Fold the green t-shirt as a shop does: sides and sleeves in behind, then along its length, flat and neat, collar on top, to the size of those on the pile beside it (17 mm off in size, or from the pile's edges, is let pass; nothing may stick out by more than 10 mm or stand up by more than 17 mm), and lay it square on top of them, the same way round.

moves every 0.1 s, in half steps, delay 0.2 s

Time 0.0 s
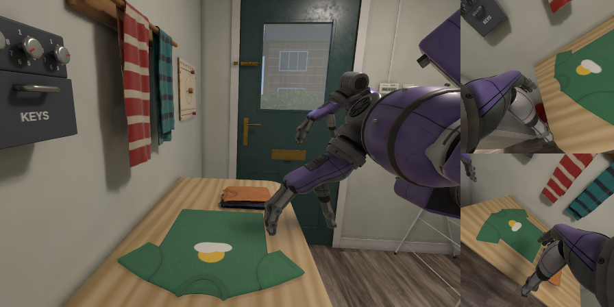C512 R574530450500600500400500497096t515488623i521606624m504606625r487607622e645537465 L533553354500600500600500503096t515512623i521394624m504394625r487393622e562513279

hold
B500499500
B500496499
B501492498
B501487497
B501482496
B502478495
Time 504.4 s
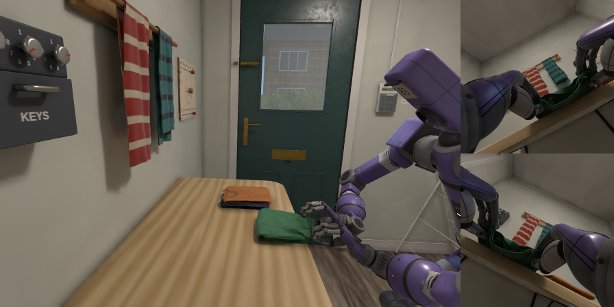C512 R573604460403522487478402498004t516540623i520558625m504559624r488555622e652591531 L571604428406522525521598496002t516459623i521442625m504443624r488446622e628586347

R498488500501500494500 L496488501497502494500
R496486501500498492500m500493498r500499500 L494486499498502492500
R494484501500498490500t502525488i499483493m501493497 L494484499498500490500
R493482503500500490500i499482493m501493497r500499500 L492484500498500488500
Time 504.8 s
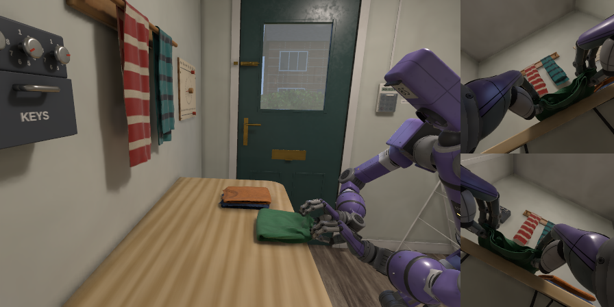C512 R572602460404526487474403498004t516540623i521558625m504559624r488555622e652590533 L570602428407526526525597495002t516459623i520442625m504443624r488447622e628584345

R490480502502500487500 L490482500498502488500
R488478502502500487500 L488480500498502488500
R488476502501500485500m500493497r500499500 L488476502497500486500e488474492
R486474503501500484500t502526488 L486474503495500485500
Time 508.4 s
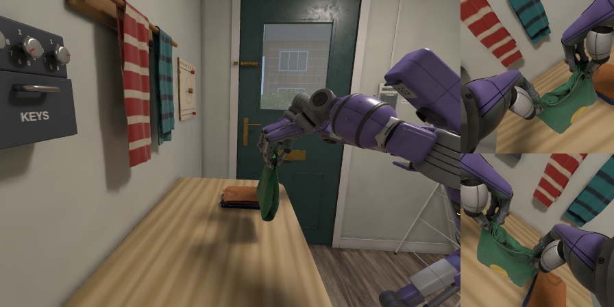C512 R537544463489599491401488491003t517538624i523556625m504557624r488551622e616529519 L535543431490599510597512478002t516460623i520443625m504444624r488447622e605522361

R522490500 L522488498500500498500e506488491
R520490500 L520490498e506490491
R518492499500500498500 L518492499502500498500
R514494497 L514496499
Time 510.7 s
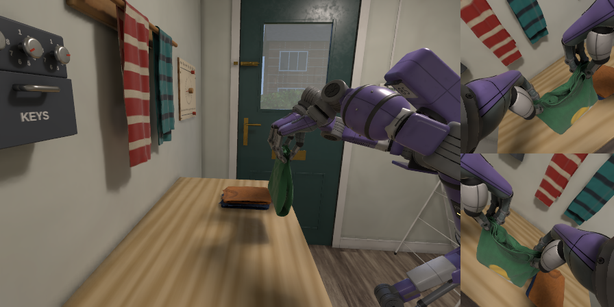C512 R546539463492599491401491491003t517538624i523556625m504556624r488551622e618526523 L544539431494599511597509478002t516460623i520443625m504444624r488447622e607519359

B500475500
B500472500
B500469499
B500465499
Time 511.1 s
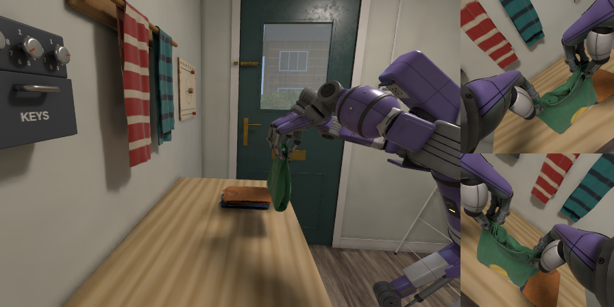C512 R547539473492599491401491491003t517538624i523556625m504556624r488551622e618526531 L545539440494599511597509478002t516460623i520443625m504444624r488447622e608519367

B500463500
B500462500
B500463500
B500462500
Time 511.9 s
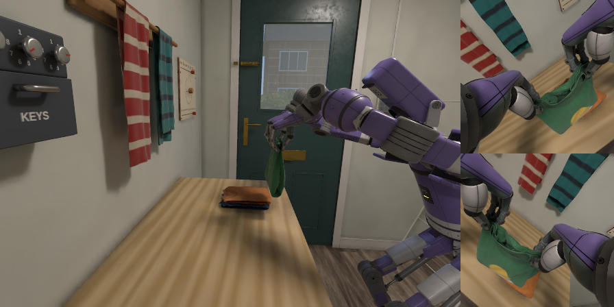C512 R549539504492599491401491491003t517538624i523556625m504556624r488551622e621526561 L547539471494599510597509478002t516460623i520443625m504444624r488447622e610519397

B500475500
B500478500
B500482500
B500488500
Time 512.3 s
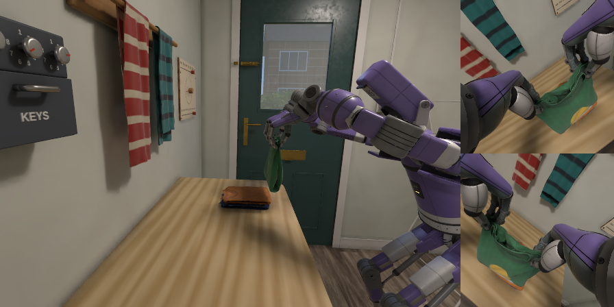C512 R550539516492599491401491491003t517538624i523556625m504557624r488551622e622526574 L548539483494599510597509478002t516460623i520443625m504444624r488447622e611519410

B500493500
hold
hold
hold
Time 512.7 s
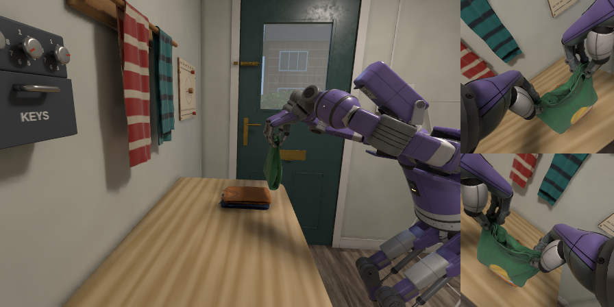C512 R550539521492599491401491491003t517538624i523556625m504557624r488551622e622526579 L548539488494599510597509478002t516460623i520443625m504444624r488447622e611519416

hold
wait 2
R502500500 L502500500
R504500499 L504500499 B501500500
R506500501 L506500499 B503500500
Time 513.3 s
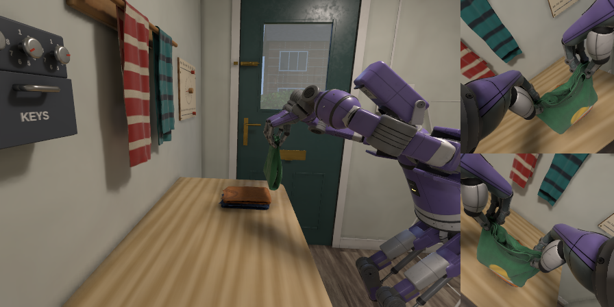C512 R550539520492599491401491491003t517538624i523556625m504557624r488551622e622526579 L548539488494599510597509478002t516460623i520443625m504444624r488447622e611519416

R508500500 L508500500 B505500500
R510500498 L510500500 B506500500
R512500498 L512500500 B506500500
R516500499 L516498499 B507500500
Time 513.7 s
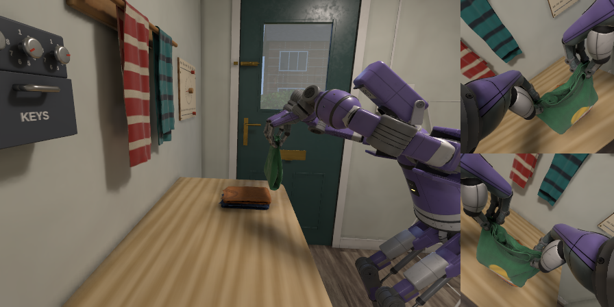C512 R551539520492599491401491491003t517538624i523556625m504557624r488551622e621527580 L548539488494599510597509478002t516460623i520443625m504444624r488447622e610519415

R518500499 L518498499 B509500500
R520500498 L520500498 B510500500
R520502500 L520502498 B511500500
R524500499 L524500497 B512500500
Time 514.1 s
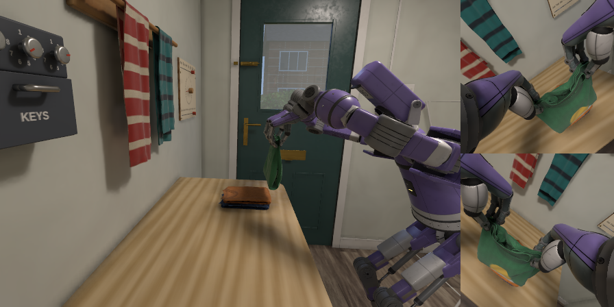C512 R551539520492599491401491491003t517538624i523556625m504557624r488551622e619527582 L549539488493599510597509478002t516460623i520443625m504444624r488447622e608519414

R528500499 L526498499 B513500500
R528500497 L528500499 B514500500
R528500499 L528502499 B515500500
R530500498 L530500498 B515500500
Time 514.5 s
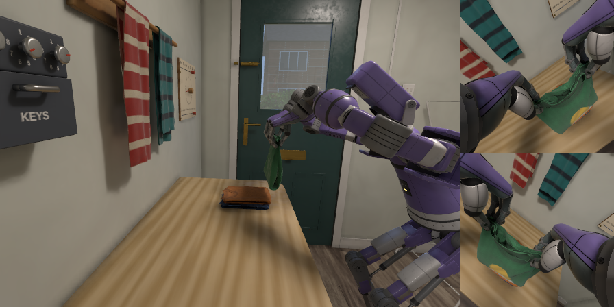C512 R551539520492599491401491491003t517538624i523556625m504557624r488551622e616527584 L549539488493599511597509478002t516460623i520443625m504444624r488447622e604519412

R532500498 L532500498 B516500500
R534500497 L534500497e511492484 B516500500
R532500498 L534500495 B517500500
R532500498 L534500497 B517500500
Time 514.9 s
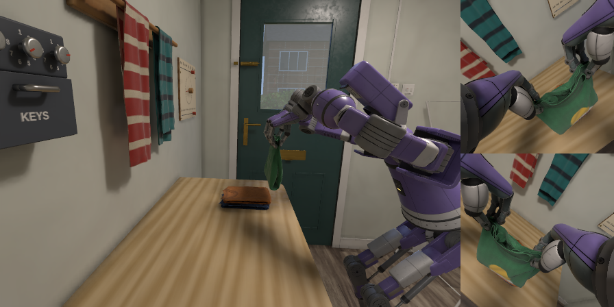C512 R551539520492599491401491491003t517538624i523556625m504557624r488551622e611527587 L549539488493599511597509478002t516460623i520443625m504444624r488447622e599519410

R534500497e511494512 L534500497 B517500500
R534500497e511494512 L534500497 B517500500
R536498497e510492510 L534498497 B517500500
R536500497 L536500497 B518500500
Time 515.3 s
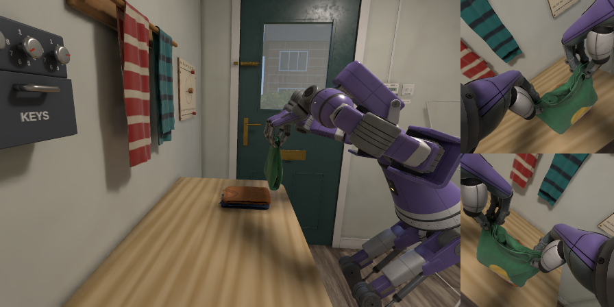C512 R551539520492599491401491491003t517538624i523556625m504557624r488551622e605527590 L549539488493599511597509478002t516460623i520443625m504444624r488447622e594517407

R534500497 L534500497 B517500500
R534500497 L532500498 B517500500
R536498497 L536500497 B517500500
R532500498 L534500497 B517500500
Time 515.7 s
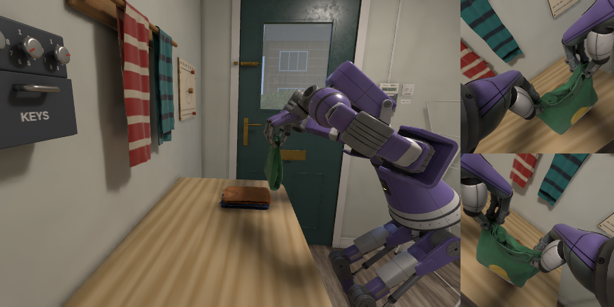C512 R551539520492599491401491491003t517538624i523556625m504557624r488551622e600526593 L549539488493599511597509478002t516460623i520443625m504444624r488447622e588517406

R530500498 L530500498 B516500500
R532500498 L530498498 B515500500
R530500498 L530498498 B514500500
R526500499 L528500499 B514500500
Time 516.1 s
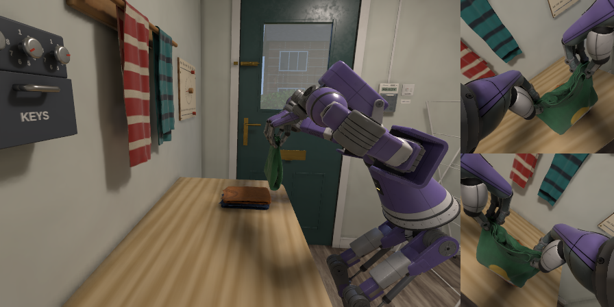C512 R551539520492599491401491491003t517538624i523556625m504557624r488551622e594525594 L549539488493599511597509478002t516460623i520443625m504444624r488447622e582516405

R526498497 L526500499 B513500500
R524500497 L524500497e507490495 B512500500
R524500497 L524500497 B511500500
R522500500 L522500500 B510500500
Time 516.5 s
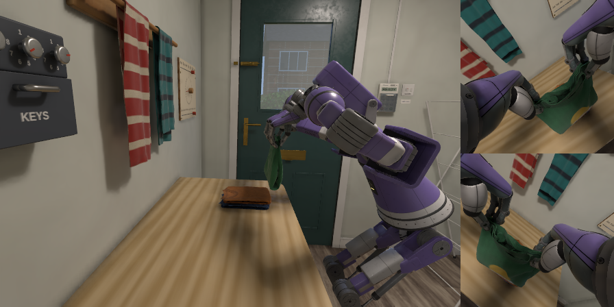C512 R551539520492599491401491491003t517538624i523556625m504557624r488551622e589525596 L549539488493599510597509478002t516460623i520443625m504444624r488447622e577515404

R518500499 L518500499 B509500500
R516500499 L516500499 B508500500
R514500499 L514500499 B507500500
R512500500 L512500500 B506500500
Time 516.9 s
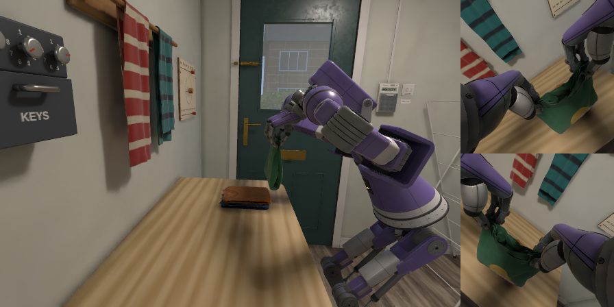C512 R551539520492599491401491491003t517538624i523556625m504557624r488551622e586524596 L549539488494599511597509478002t516460623i520443625m504444624r488447622e574514404

R510500500 L510500500 B505500500
R506500499 L506500499 B503500500
B502500500
hold
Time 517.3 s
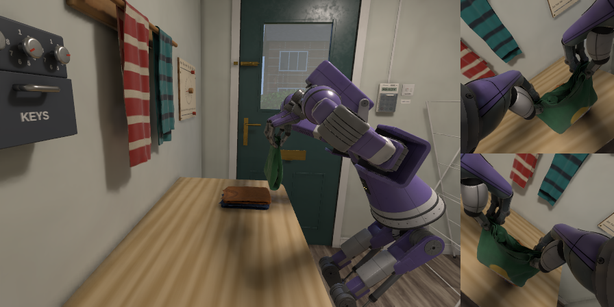C512 R551539520492599491401491491003t517538624i523556625m504557624r488551622e583523597 L549539488494599511597509478002t516460623i520443625m504444624r488447622e571513404

hold
hold
hold
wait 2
R500502500 L500502500
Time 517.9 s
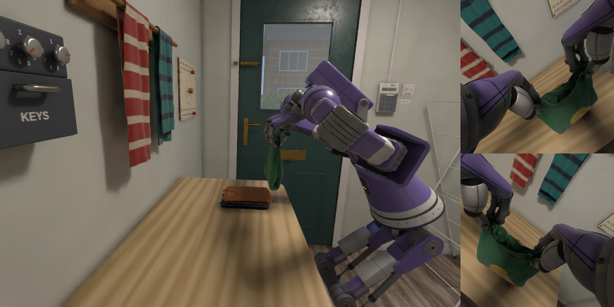C512 R551539520492599491401491491003t517538624i523556625m504557624r488551622e583523597 L549539488494599510597509478002t516460623i520443625m504444624r488447622e571513404

R502504500 L500504500
R504506501 L500506500
R504510501 L502510500
R504514501500500498500 L502514502500500498500
R504516501 L500518502
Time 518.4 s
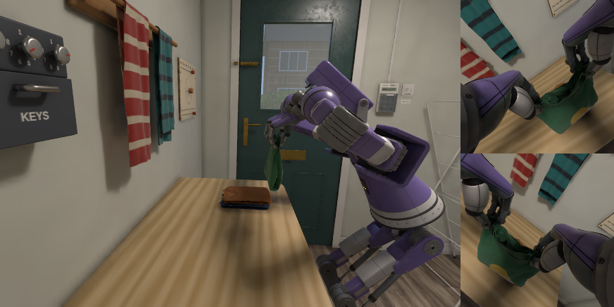C512 R551540520492599491401491491003t517538624i523556625m504557624r488551622e583524597 L549540488494599510597509478002t516460623i520443625m504444624r488447622e571514404

R506518501 L500520502500500498500
R506520501500500498500 L500520500
R504524501501498496500 L500522500500500498500
R504526501501498496500 L500524502499498496500
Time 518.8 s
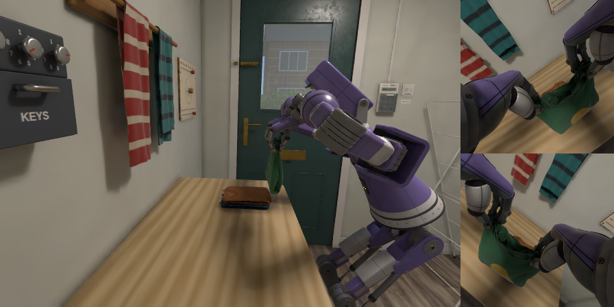C512 R553544520493599491401492491003t517538624i523556625m504556624r488551622e583525598 L549544488495599510597507478002t516460623i520443625m504444624r488447622e570515404

R502524502499500496500 L500526502
R502524502499500496500 L500526502499500496500
R502524502499500494500 L500526502501500494500
R500522502501498494500 L498522502
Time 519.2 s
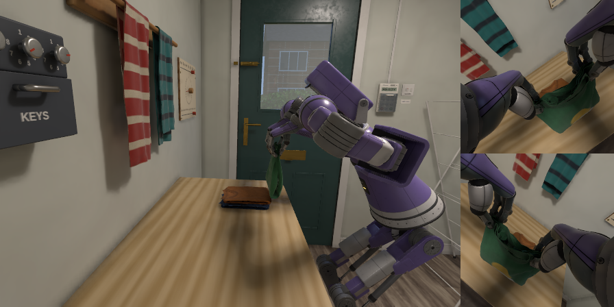C512 R553549521496599490401495491003t517538624i523556625m504556624r488551622e584528599 L549549489497599510597505478002t516460623i520443625m504444624r488447622e569518404

R496520503501498494500 L496520503499500496500
R491520504499500494500 L492518502499500494500
R480516504499500494500 L480516502500500492500
R470514502498500492500 L470514502500500492500
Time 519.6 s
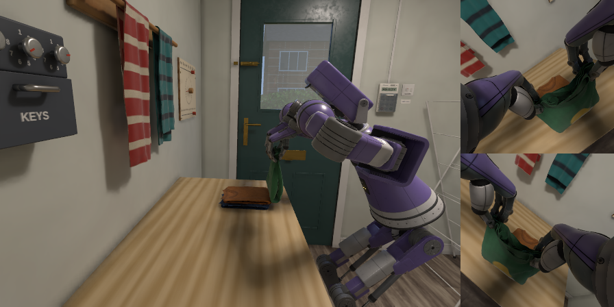C512 R553554521500600491401499490003t517538624i523556625m504556624r488551622e584531600 L549554489500600510598502478002t516460623i520443625m504444624r488447622e568520404

R460512502500500492500 L464514501500500492500
R458514502500500492500 L460514502498500492500e495506505
R460516502498500492500 L462514501498500492500
R464516503498500492500 L466514503500500492500
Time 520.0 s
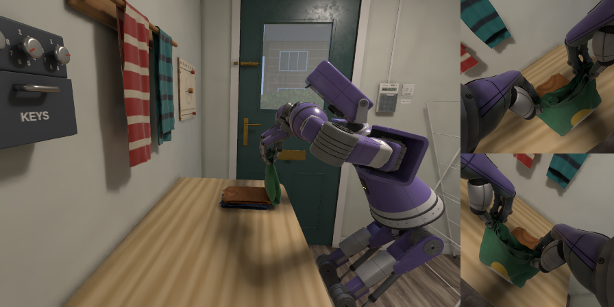C512 R547557522506599490401505490003t517538624i523556625m504556624r488551622e583534599 L543557489507599510598496478002t516460623i520443624m504444624r488447622e567523405

R466516503499500494500 L468516502500500492500
R468516502499500494500 L468516502501500494500
R470518502501500494500 L470518502499500494500
R472518501501500494500e492502491 L471518499499500494500
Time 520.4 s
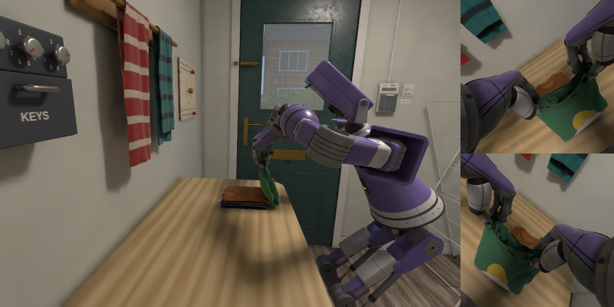C512 R539560522511599489401510490003t517538624i523556625m504556624r488551622e582536598 L535560490513599509597489478002t516460623i520443624m504444624r488447622e566525406

R474516501499500494500 L474518501
R474516503499500496500 L476516501501498496500
R476516503499502496500 L480514502499498496500
R480514502499502496500 L482514501499500496500
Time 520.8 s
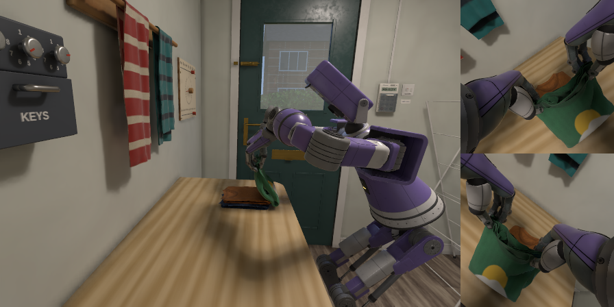C512 R533564523516598489402515490003t517538624i523556625m504556624r488551622e580538596 L530564490517598509597486478002t515460623i520443624m504444624r488447622e564528408

R482512501499500496500 L482512501499500496500
R484510501 L484510501
R488508500502500498500 L488508500500500498500
R492506500 L492508500
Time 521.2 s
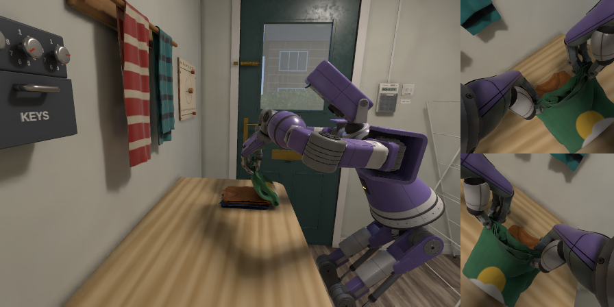C512 R529567523519598489402518490003t517538624i523556625m504556624r488551622e579539594 L526567490520598509596482479002t515460623i520443624m504444624r488447622e563530409

R494504499500500498500 L494504499
R496504501 L496502501500500498500
R498502500
hold
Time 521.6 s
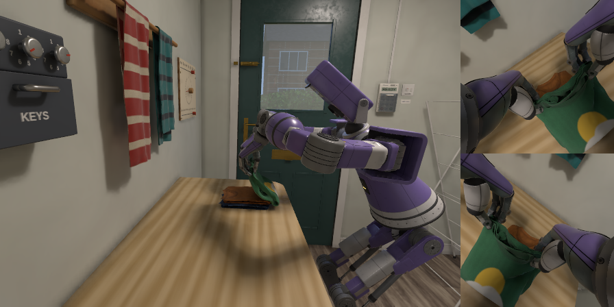C512 R527568523520597489402519490003t517538624i523556625m504556624r488551622e578540593 L524568490521597509596482479002t515460623i520443624m504444624r488447622e563530410

hold
L498500500
R498498500 L496498501
R496496501 L494498499
R494496499502500498500 L494496499
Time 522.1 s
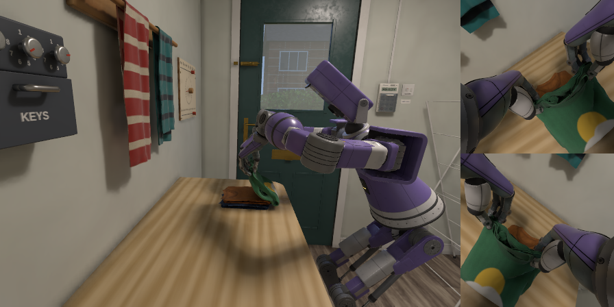C512 R527568523520597489402519490003t517538624i523556625m504556624r488551622e578540593 L524568491521597508596481479002t515460623i520443624m504444623r488447622e562531411

R492496500 L492494500500500498500
R490494500500500498500 L490494500
R487494498500500498500 L485494499500500498500
R485494499499500496500 L484494499499500496500
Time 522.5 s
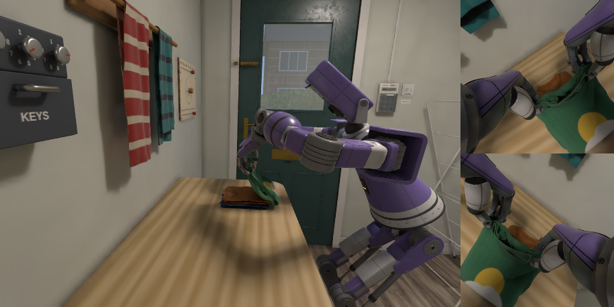C512 R526567523521597489403520491003t517538624i523556625m504556624r488551622e577539592 L522567490522597508596480479002t515460623i520443624m504444623r488447622e562530411

R485498499 L482496500
R482498500501500496500 L482498500499500496500e496492509
R480500500501500496500 L480500500499500496500
R479500498501500496500 L477502498499500496500
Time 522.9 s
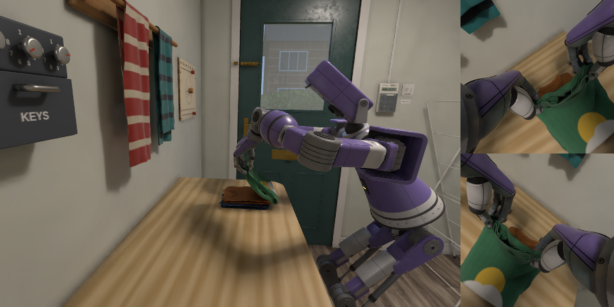C512 R523566523523597489403522490003t517538624i523556625m504556624r488551622e576539591 L519566490524597508595478479002t515460623i520443624m504444623r488447622e561530413

R476506501501500496500e491492485 L476506501499500494500
R474514501501500494500 L474514501499500494500
R472524501498500492500 L472522501501498494500
R472532501498500492500 L472530501500498492500
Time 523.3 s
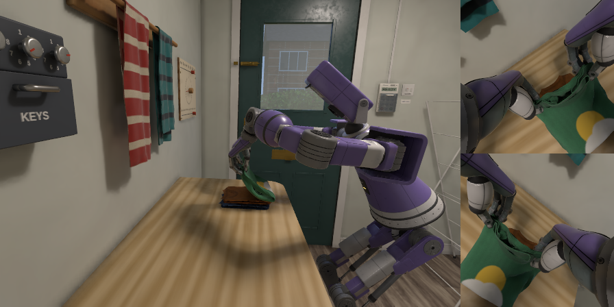C512 R518567523527596490404526491003t517538624i523556625m504556624r488551622e573538587 L514567490528596507594474479002t515460623i520443624m504444623r488447622e560529416

R470532504498500492500 L472532501500500492500
R472532503501500494500 L474534501499500494500
R476532503501502494500 L478532500499500494500
R480530502499502494500 L480530502499500494500
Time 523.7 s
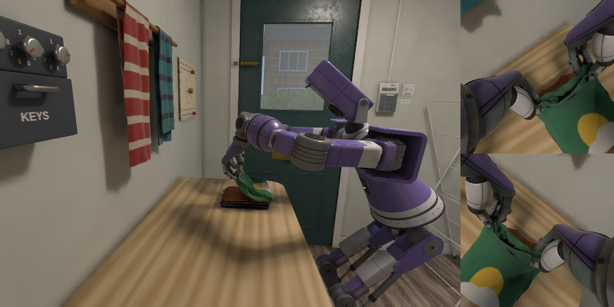C512 R512573523533594489406532490003t517538624i523556625m504556624r488551622e571540584 L508573491534594508593468479001t515460623i520443624m504445623r488447622e558532420

R482526501499500494500 L484526501499500494500
R484526501501500494500 L486526501499498494500
R488524500501500496500 L488524500
R490522500499500496500 L488522500501500496500
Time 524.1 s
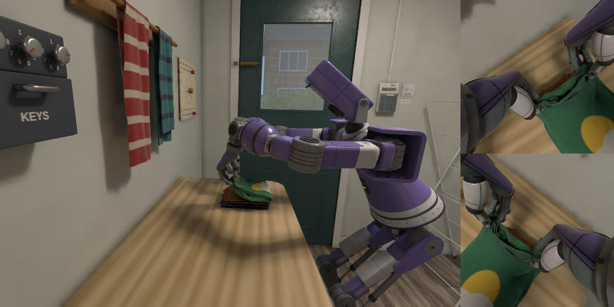C512 R508579524537592488407536491003t516538624i523556625m504556624r488551622e569543580 L505579491538592507591464480001t515460623i520443624m504445623r488447622e556535424

R490518502499500496500 L490518502501500496500
R492516500499500496500 L492516502499500496500
R494514499 L496514499
R496510501502500498500 L496512499500500498500
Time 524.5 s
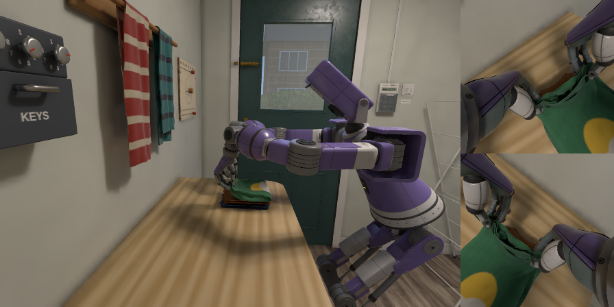C512 R506584524540591488408539491003t516538624i523556625m504556624r488551622e568544577 L502583491541591507590461480001t515460623i520443624m504445623r488447622e556537427

R496506501
R498504500 L498504502
hold
hold
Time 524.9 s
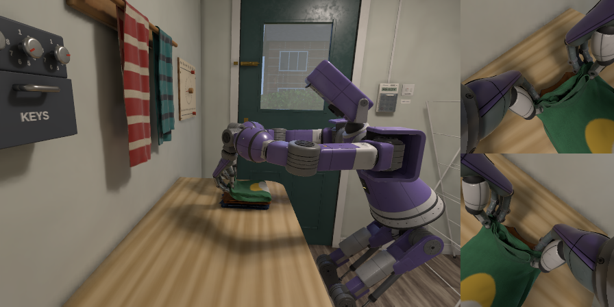C512 R505586524541590489409541491003t516538624i523556625m504556624r488551622e567545576 L502585491542590507589460480001t515460623i520443624m504445623r488447622e555539428

L500498500500500498500
hold
L500500500
hold
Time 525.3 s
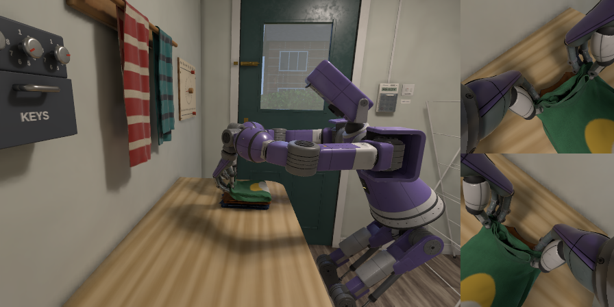C512 R505586524541590489409540491003t516538624i523556625m504556624r488551622e567545576 L502586491543590507589459480001t515460623i520443624m504445623r488447622e555539428

hold
R500502500500500498500
R498504500 L498504500
R498508500500500498500 L496508501500500498500
R496510501499500496500 L496510503499500496500
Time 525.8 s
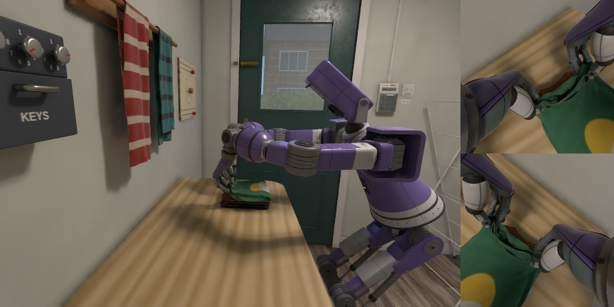C512 R505586524542590489409541491003t516538624i523556625m504556624r488551622e567545576 L502586491543590507589459480001t515460623i520443624m504445623r488447622e555539428

R494514501 L496514503499500496500
R494516501501500496500 L494516501499500496500
R494518501501500496500 L494518503499500496500
R494518501501500494500 L493518503499500494500
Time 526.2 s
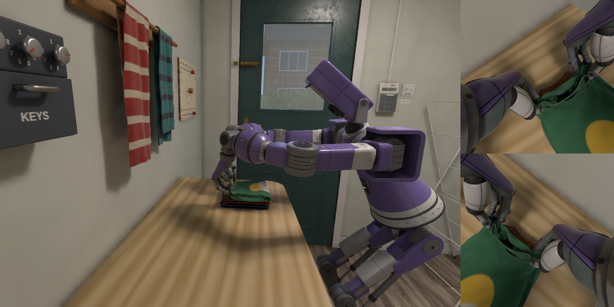C512 R504588524544589488410543491003t516538624i523556625m504556624r488551622e566546574 L501588491545589506588457480001t515460623i520443624m504445623r488447622e555540430

R494518501 L493518503
R494516503501500496500 L494516503497500496500
R494514503501500496500 L496514503497500496500
R494512501 L496512501499500496500
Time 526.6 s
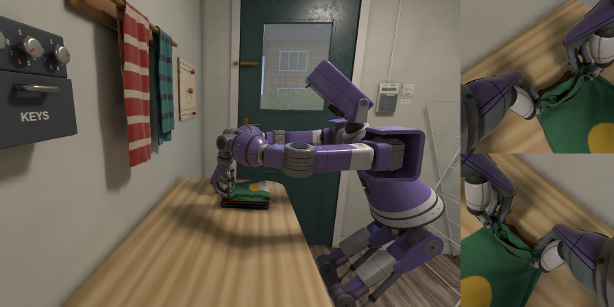C512 R503592524547588489412546491003t516538624i523556625m504556624r488551622e565547572 L500592492548588506587454481001t516460623i520443624m504445623r488447622e554541434

R496510501500500498500 L496510501
R498508502m500492497
L498504500
R498504500502500500500t502530486
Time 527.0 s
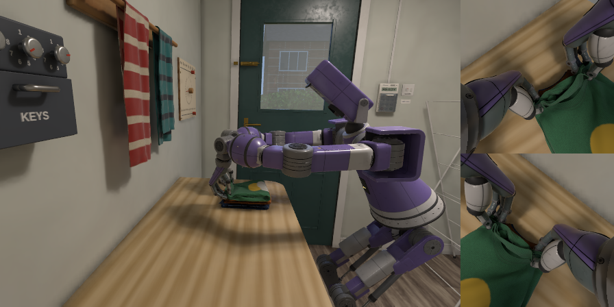C512 R502594524549586489413548491003t517538624i523556625m504557624r488551622e565548569 L499594492550587505586452481002t516460623i520443624m504445623r488447622e554542437

L500504500
hold
R500502502
hold
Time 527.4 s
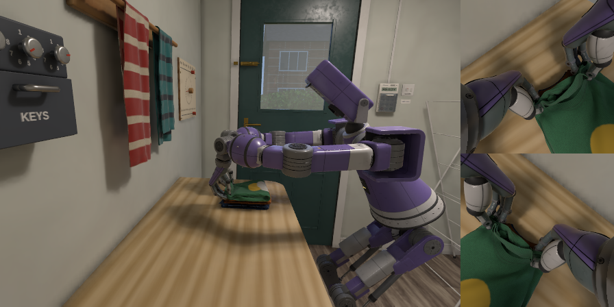C512 R502594524549586489413549492003t516538624i523556625m503556625r488551622e565548569 L499594493550587505586452481002t516460623i520443624m504445623r488447622e554542437

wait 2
R498502502 L498502500i500516494
R496500501t501523491i497487495m501495498r500502500 L498500500t502481492i501512496m500503499r500498500
R496498501500500502500t499506497i498499498m501502499r500507500 L496498501t500497498i501502499m500497501r500493500
R496498501501500504500t499499500i498501500m501502501r500507500 L496498501498500502500t499505501i501498501m500496502
R496498501501500504500t499492500i499508500m500507500r500510500 L496498501499500504500t499512501i500491501m500490502r500493499
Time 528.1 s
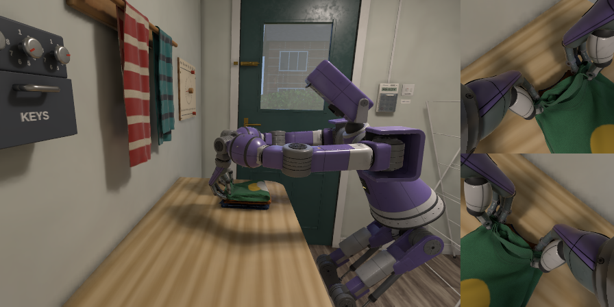C512 R502594524549586489413549492004t516538624i522556626m504556625r488552622e564548569 L499594493550587505586452481002t516461623i521443625m504444624r488446622e554542437

R496498501499498504500t499495500i500504500m500503500r500505500 L496498501501500506500t499508501i500495501m500496501r500497500
R494496499499498504500t499490500i500508500m500507500r500508500 L496498499t500510501i500493500m500494500r500493500
R494498501501500504500t500496500i500502500m500502500r500503500 L496498499501500504500t500502500i500499499m500499499r500497500
R494498501501500506500t500494500i500506500m500506500r500507500 L496498501499500504500t500505500i500494500m500494500r500492500
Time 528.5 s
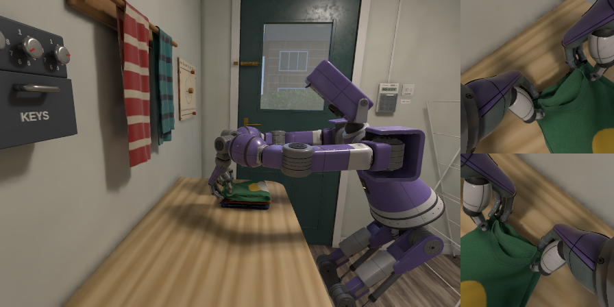C512 R501593525547588489412546491016t515532624i521562625m504562625r488562622e565548569 L498593493547588505587455481019t515470624i521436626m504437626r488438622e554542437

R494498501t500499500i500502500m500502500r500503500 L494496501499500506500t500500499i500499500m500498500r500498500
R492498502501500506500t500495500i500505500m500506500r500506500 L494498501501502506500t500505500i500495500m500495500r500494500
R492498500501500506500t500498500i500502500m500502500r500502500 L492498500501502506500t500502500i500498500m500498500r500498500
R490496502499500506500t500496500i500504500m500504500r500504500 L492498500501500506500t500504500i500496500m500496500r500496500
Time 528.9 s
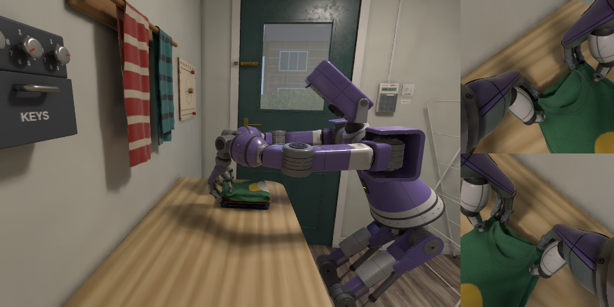C512 R500593525544589490410543491027t515526624i521568625m504567625r488568622e565547570 L497593493544590505589458481027t515474624i521432626m504432625r488432622e554542436

R490496502499498506500i500502500m500502500r500502500 L490496500499500506500
R488494502499498506500t500496500i500503500m500503500r500503500e499490504 L489494498499500506500t500503500i500497500m500497500r500497500e502490498
R486492501502498508500t500498500 L488490500502502508500
R488488502502498508500t500498500i500502500m500502500r500502500 L489488498502502508500t500502500i500498500m500498500r500498500
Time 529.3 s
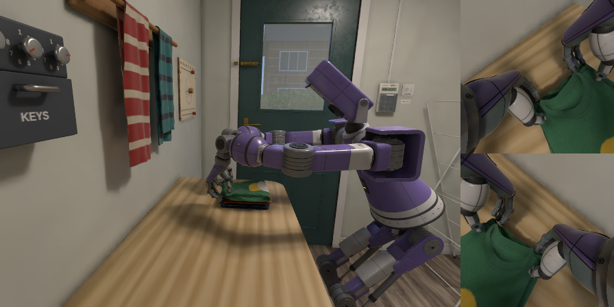C512 R497592525540591490408539490035t515522624i521572625m504572625r488572622e565547570 L494592493540591505590461480035t515478624i521428625m504428625r488428622e554542435

R490488502500498510500 L491488498502502508500
R494488503500498510500 L495488497500502510500
R499488504500498510500 L499488496500504510500
R501484506500496510500 L501486496500504510500
